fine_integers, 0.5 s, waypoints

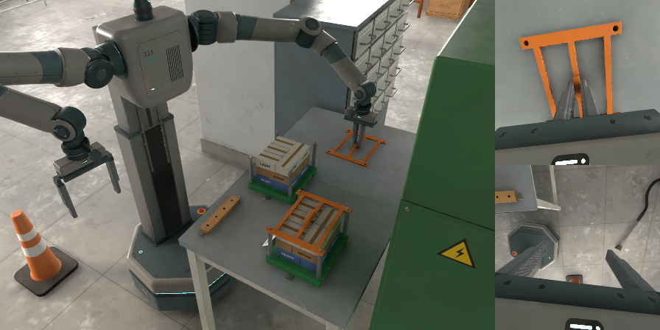R 382 -465 283, 0 0 -100, 0 -100 0, 128. L 594 606 19, 0 0 -100, -99 -15 0, 13. Base. Camera 1342 -755 1070, -58 54 -61, 71 71 -4
38196,-46454,28299,-31399,-11,35,12800,59409,60594,1862,23816,-20478,-32,1328,0,0,0

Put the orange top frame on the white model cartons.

38192,-46459,28296,-31398,-11,20,12800,59390,60593,6391,23814,-20480,-84,0,1,3,-1
